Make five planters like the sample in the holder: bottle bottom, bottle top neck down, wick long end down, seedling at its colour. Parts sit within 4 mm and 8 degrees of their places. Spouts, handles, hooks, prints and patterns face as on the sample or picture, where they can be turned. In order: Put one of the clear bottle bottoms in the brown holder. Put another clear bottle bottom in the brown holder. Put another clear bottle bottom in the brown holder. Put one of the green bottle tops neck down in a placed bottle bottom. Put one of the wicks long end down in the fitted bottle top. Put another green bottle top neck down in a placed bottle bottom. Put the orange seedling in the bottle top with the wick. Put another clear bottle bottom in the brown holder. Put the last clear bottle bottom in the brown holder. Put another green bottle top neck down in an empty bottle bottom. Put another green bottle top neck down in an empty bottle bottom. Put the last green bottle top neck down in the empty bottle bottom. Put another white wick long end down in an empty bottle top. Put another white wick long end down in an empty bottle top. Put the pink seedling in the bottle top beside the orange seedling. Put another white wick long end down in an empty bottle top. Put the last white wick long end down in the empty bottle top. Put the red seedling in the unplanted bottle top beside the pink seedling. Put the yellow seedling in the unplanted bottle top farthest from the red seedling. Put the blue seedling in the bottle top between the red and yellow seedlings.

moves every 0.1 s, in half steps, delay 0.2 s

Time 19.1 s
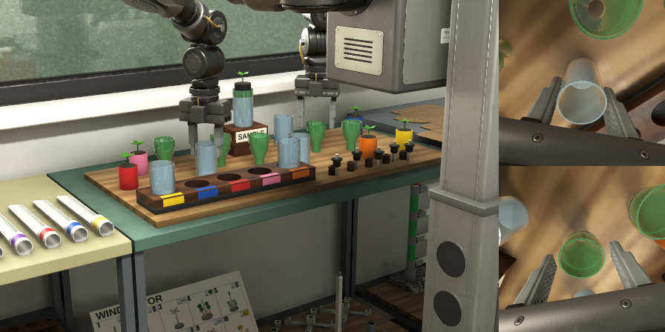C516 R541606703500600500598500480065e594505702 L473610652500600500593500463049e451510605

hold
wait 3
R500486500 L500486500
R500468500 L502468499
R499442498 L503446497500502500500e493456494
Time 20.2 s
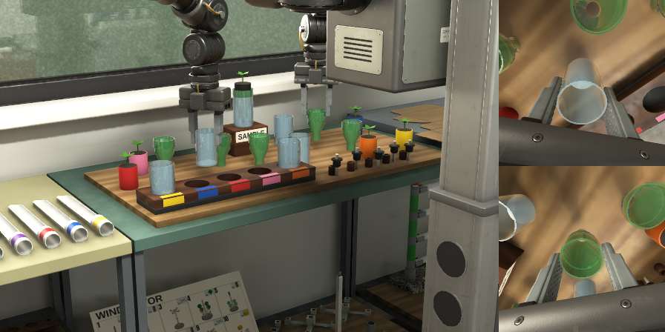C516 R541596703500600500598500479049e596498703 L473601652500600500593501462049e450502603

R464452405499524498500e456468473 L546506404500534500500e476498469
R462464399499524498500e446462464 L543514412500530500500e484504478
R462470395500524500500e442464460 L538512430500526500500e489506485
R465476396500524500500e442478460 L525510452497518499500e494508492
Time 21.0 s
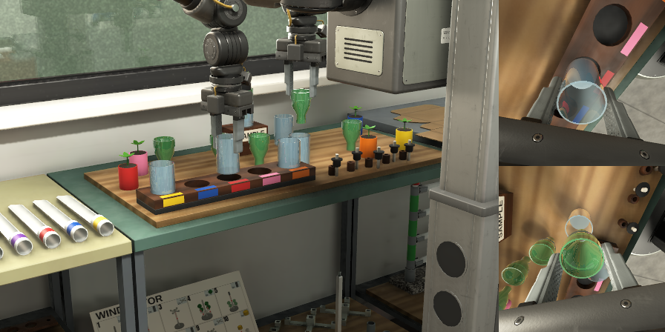C516 R528578666500600501587501451049e578485691 L487599625500600500575500434049e443501594

R476514434500516500500e457516466 L500500500
R486522462498510501500e475520482
R495522483
R500514496
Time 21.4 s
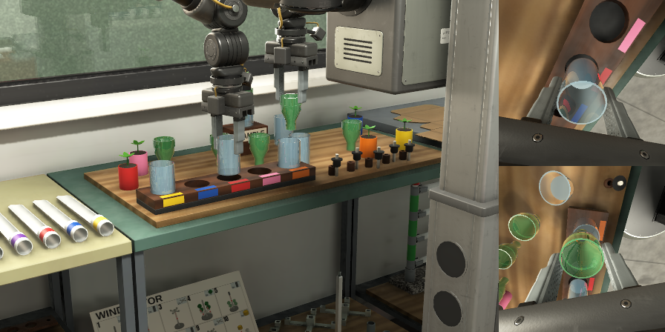C516 R521578649500600501579500439049e567485681 L487600624500600500575500433049e443501594

hold
hold
hold
R501512502 L500506500
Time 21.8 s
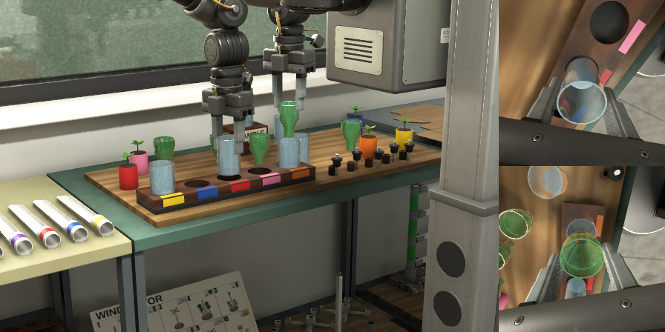C516 R520581646500600500578500437049e565487680 L487600625500600500575500434049e443501594

R501526502 L500516500
R501542502 L500526500
R501550502 L500530500
R500554500 L500528500
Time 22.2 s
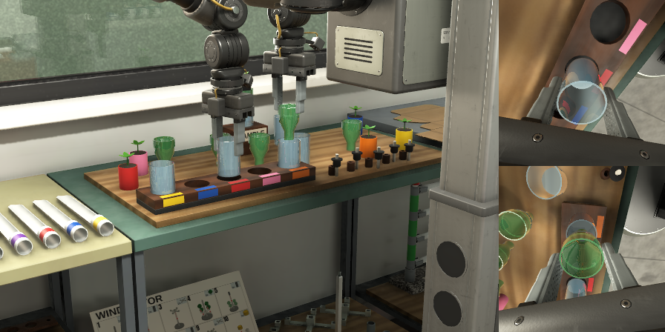C516 R520584646500600500578500437049e565489680 L487601624500600500575500434049e443502594

R500552500 L500522500
R500540500 L502512499
R500528500 L502506499
R502514499
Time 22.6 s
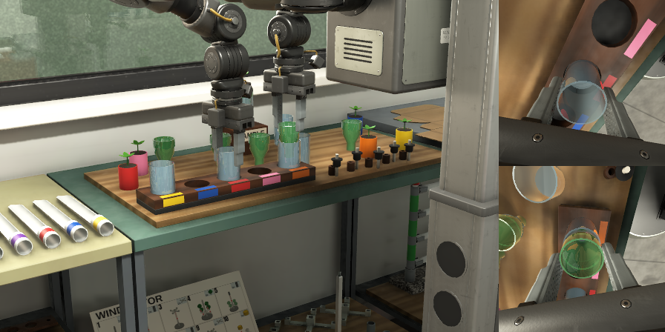C516 R520594647500600500578500437049e563497680 L487607625500600500575500434049e444507595

R500506500500500500514 L500502500500500500514
R500502500
hold
hold
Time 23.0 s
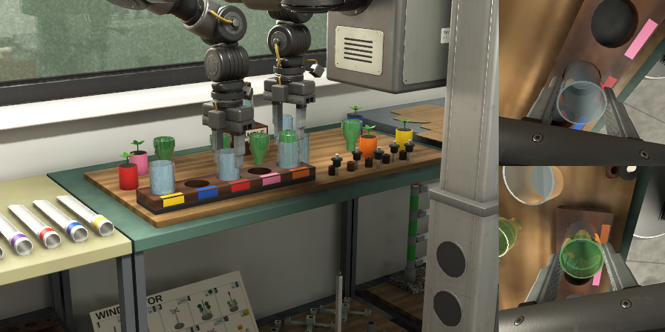C516 R520598647500600500578500437049e563500680 L487607624500600500575500434049e444507595

hold
hold
hold
hold
R500486500 L500486500
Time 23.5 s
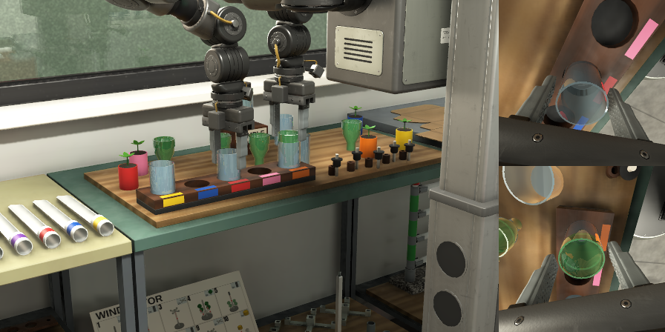C516 R520598647500600500578500437063e563500680 L487608624500600500575500434063e444507595

R503470501 L501468502
R515454505 L502448504
R533452510e526458520 L499438509
R562470519e544470538 L494448537
R588496528e558488549 L490468569
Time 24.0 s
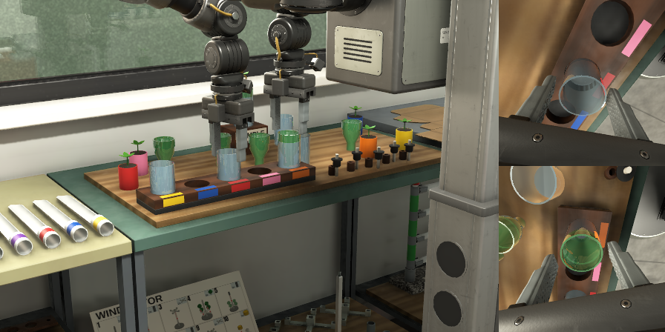C516 R521593647500600500578500437063e564497681 L487602625500600500575500433063e443503595

R604520534 L494488598
R607530537500500500460 L503502614500500500504e549498564
R606538535500502500460 L519512611e559508573
R605540534500502500460 L533516608e570514577
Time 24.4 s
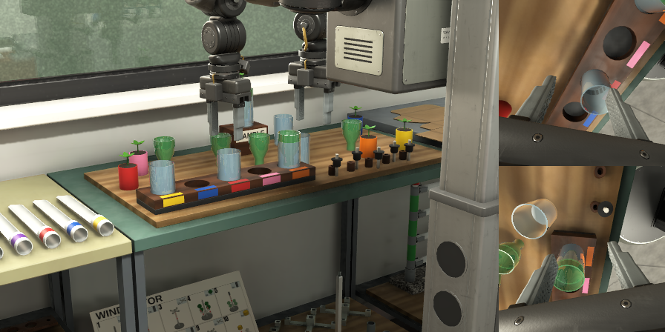C516 R537591652500600500578500437063e575493690 L485594637500600500575500434063e447497599

R603542533499500498466 L550518598
R598540530 L560518590
R585534527 L562516574
R569528521 L556512555
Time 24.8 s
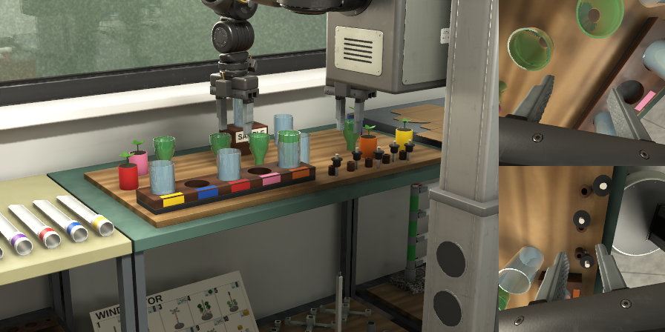C516 R558599659499600500577500437027e591500701 L491597659500600500575500434067e460500614

R547518513e539512514 L541508535
R529510507 L525504518
R512504503502500499500 L509502507
hold
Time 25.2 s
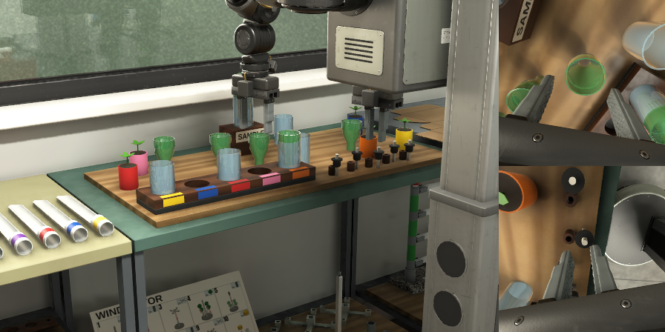C516 R573605663500600499578500437022e604505706 L503600671500600500575500434067e474504624

hold
hold
R500506500 L500508500
R500514500 L500518500
